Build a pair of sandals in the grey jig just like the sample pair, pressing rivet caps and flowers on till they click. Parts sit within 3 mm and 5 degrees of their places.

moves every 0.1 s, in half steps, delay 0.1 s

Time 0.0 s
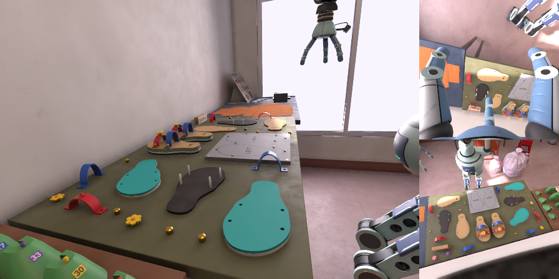C517 R621495495500600500443500418142t500418647i571541647m429541647e642398419

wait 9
R501500502t500501500i499500500m501500500
R504500511t500512500i490494500m510494500
R508502525500498500500
R516516547500496500500t500510499i491495499m509495499
R525532567500494500500t500507499i491495499m509495499
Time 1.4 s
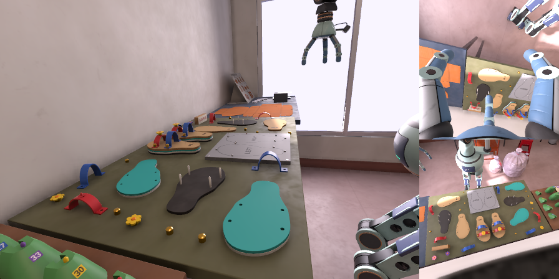C517 R623496499500600500444500417125t500429647i561535647m439535647e641400424

R532546586500494500500t500506500i490495500m510495500
R536558598500494500500t500505500i490494500m510494500
R536566600502492499500t500506500i489494500m511494500
R534572600502492499500t500507500i490494500m510494500
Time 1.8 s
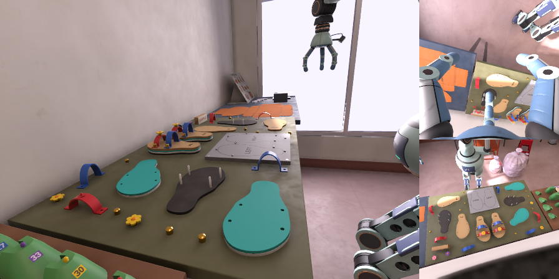C517 R629506519500600499448499415104t500436647i550529647m450529647e641409444

R535574602503492501500t500508500i490494500m510494500
R537576602503492501500t500508500i490494496m510494496
R536576600502492499500t500509500i490494492m510494492
R536574600502492499500t500509500i489494488m511494488
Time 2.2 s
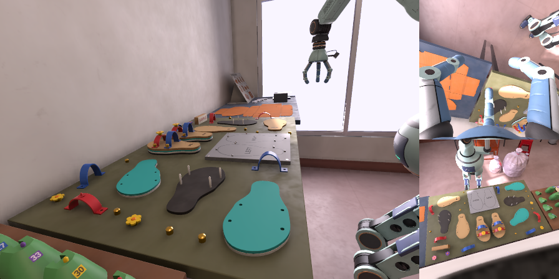C517 R636520538500600499453499412082t500445647i540523646m460523646e642422460

R531568591503494501500t500510499i489494490m511494490
R527562578504494501500t500512493i490494494m510494494
R519550555t500512490i491494497m509494497
R511538532502498499500t500512488i490494499m509495499
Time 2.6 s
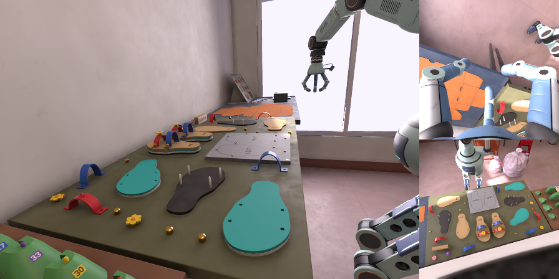C517 R643535558500600499458499409052t500458645i526515634m474515634e647444477

R505520515t500511492i495497499m505497499
R502506506t500508496i495497500m505497500
Rt500506499i496498500m504498500
Rt500505500
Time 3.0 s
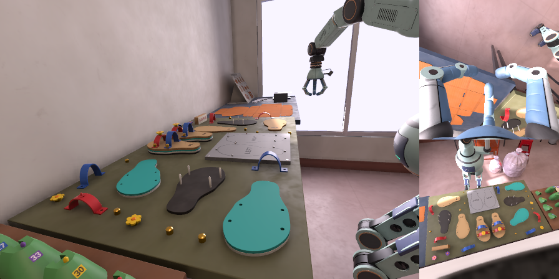C517 R645541562500600499459500409029t500473633i517510633m482510633e648451480

Rt500505500m502499500
Rt500507500 B502502502
B506506505
Rt500501499i499499499m501499499 B510512509
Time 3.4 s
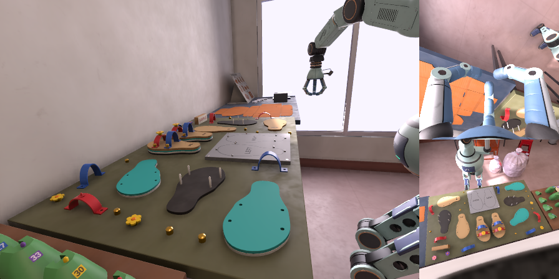C517 R644541562500600500459500409020t500480633i515509633m485509633e646451480

R496500499t500502498i495497497m505497497 B515517513
Rt500501499i499499499m502499499 B519522517
Rt500504499i496498498m504498498 B523526520
Rt500501501i503502501m497501501 B526529522
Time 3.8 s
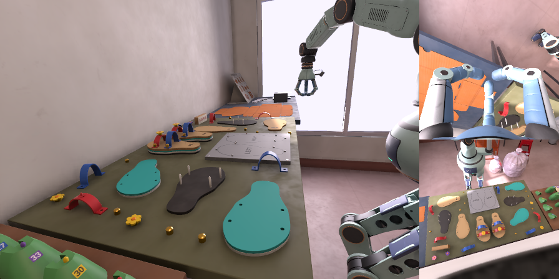C517 R626541559500600500463500407015t500482632i512507631m488507631e630451477

B528532525
Ri503502502m497502502 B530535527
B531537528
B532537528
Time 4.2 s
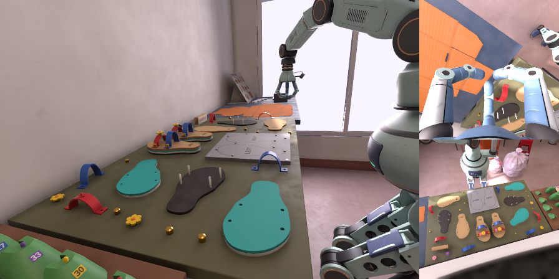C517 R599541553500600500469500405017t500483632i514508632m486508632e611451472

B532537529
B530535528
R500500500 B529533526
B527531524
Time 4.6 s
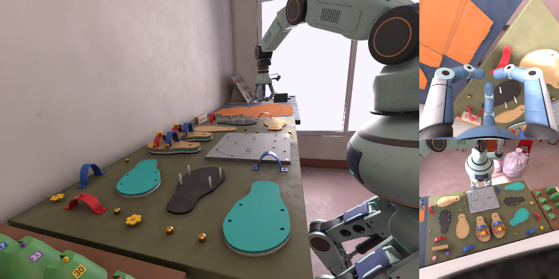C517 R561541541500600500479500402018t500483632i515509633m485509633e578451460

B525529522
B521524519
B517520515
B513515512
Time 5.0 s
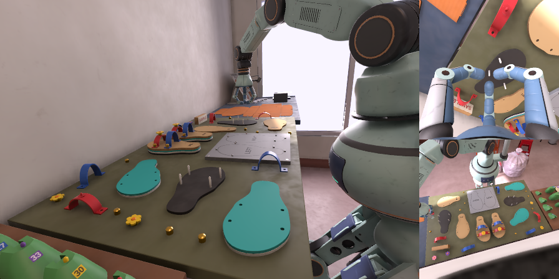C517 R536541530500600500485500401018t500483632i515509633m485509633e561451452

B509510508
hold
hold
hold
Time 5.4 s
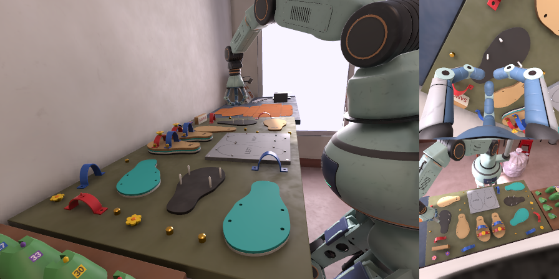C517 R529541527500600500487500401018t500483632i515509633m485509633e556451450

hold
hold
hold
hold
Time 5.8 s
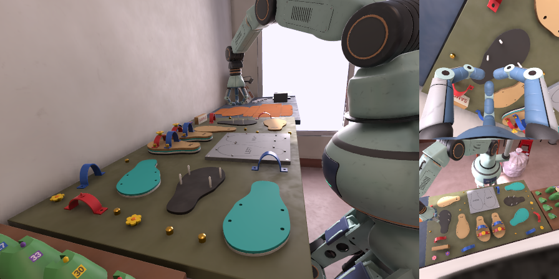C517 R530541527500600500487500401018t500483632i515509633m485509633e557451450

R511500502
R520504504500502500500
R516524503
R504546501
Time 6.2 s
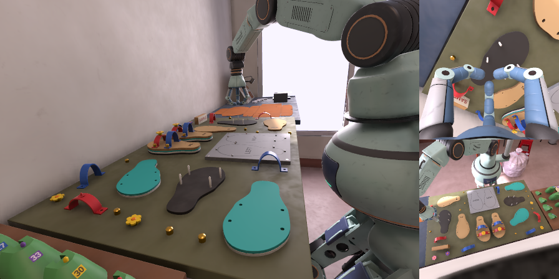C517 R532541528500600500486500401018t500483632i515509633m485509633e558450450

R499556498
R500556500
R500534500
hold
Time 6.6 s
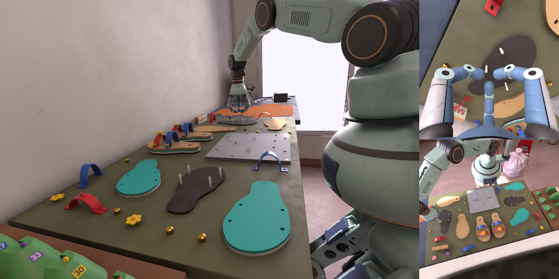C517 R533553528500600499486499401018t500483632i515509633m485509633e557457452

hold
hold
R495502504
R489504506502498499500
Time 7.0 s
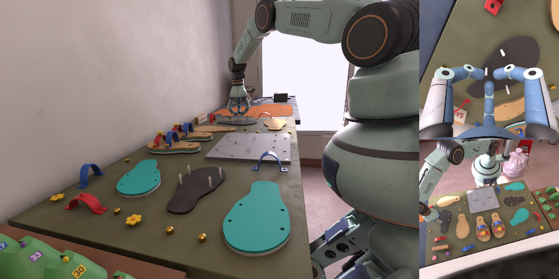C517 R532553528500600500486500401018t500483632i515509633m485509633e557457452

R493508504
R497510503
R500516500
R500520500
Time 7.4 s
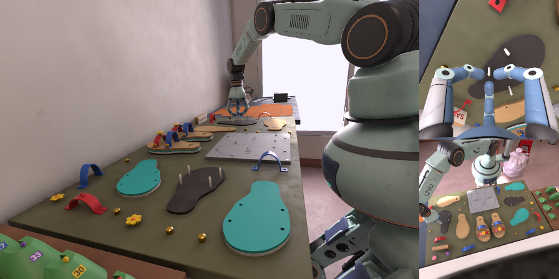C517 R531555529500600501487501401018t500483632i515509633m485509633e556459453

R500522500
R500522500
R500518500
R500512500
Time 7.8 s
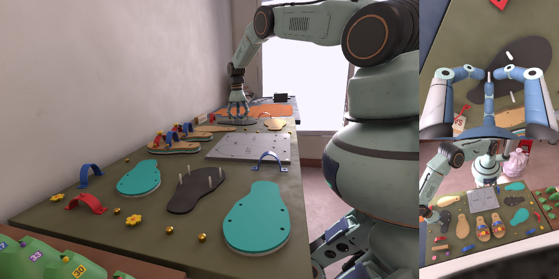C517 R531560529500600500487500401018t500483632i515509633m485509633e556462454

hold
hold
hold
Rt500505500i495497500m504497500
hold
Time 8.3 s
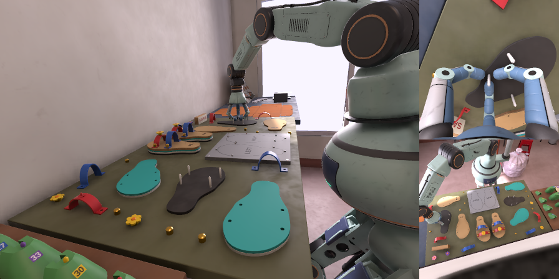C517 R531561529500600501487501401016t500484632i514508633m486508633e556462454

Rt500505500m505497500
Rt500504500i495497500m505497500
Rt500504500i495497500m505497500
Rt500504500m505497499
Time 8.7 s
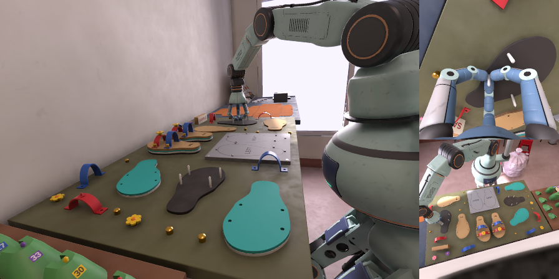C517 R531561529500600501487501401003t500490632i508505633m491505633e556462454

R500502500t500505500i499499499m500500499
R500506500t500503498i495497496m505497496
R500510500t500506495i490494491m510494492
R499510498t500508492i486492488m514492488
Rm513493489
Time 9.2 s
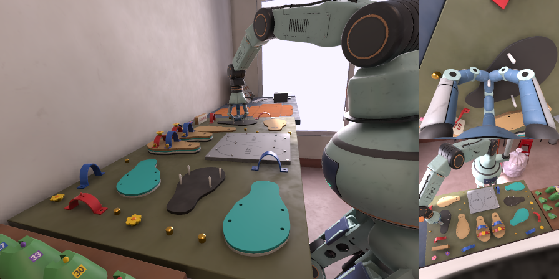C517 R531561529500600501487501401000t500492632i507504632m493504632e556463454

R500508500t500508494i487493490m513493490
hold
R500508500m513494491
R500510500
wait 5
R500500500
R500498500
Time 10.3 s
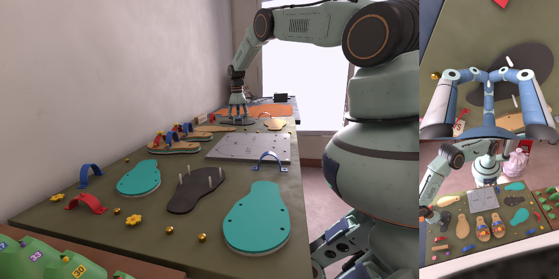C517 R531562529500600501487501401000t500492631i507504632m493504632e556463454

R500492500
R499484498
R501480489500508500500
R500482477500522500500
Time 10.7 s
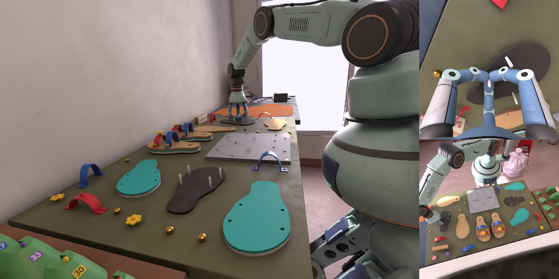C517 R531559528500600501484501401000t500492631i507503632m493504632e556460453

R502484455500542500500
R503484434501558502500
R503486416501574502500
R502488406500584500500
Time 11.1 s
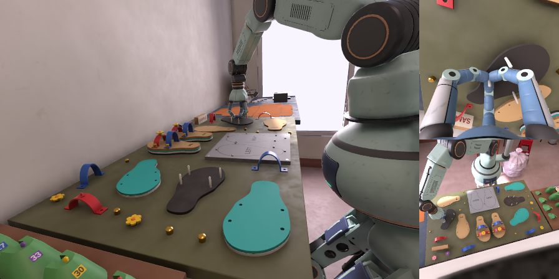C517 R532556514500600502445501416000t500492631i507503632m493504632e555444446

R502492402500588500500
R502494402498588501500
R504496401499588503500
R504498401499588503500
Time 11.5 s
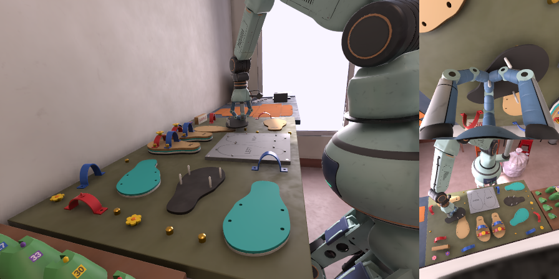C517 R532554492500600503405501469000t500492631i507503632m493504632e553430434

R504498401499590503500
R503500404499588503500
R502500402499588503500
R502502402499590503500
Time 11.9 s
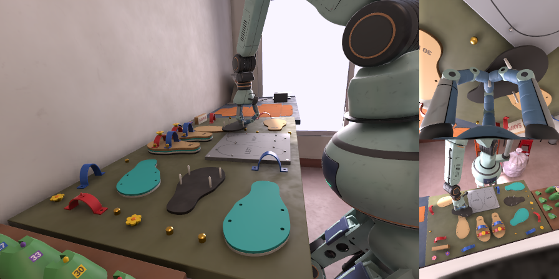C517 R533554473500600503404499527000t500492631i507503632m493504632e553422426

R502502402499590503500
R504502401501588502500
R505502403501588502500
R503502404499588504500
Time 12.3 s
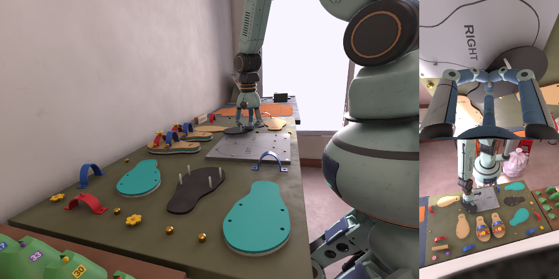C517 R534555449500600504449496586000t500492631i507503632m493504632e551414413

R502502413499580504500
R502502425499568504500
R501502447499548503500
R500500470500528500500
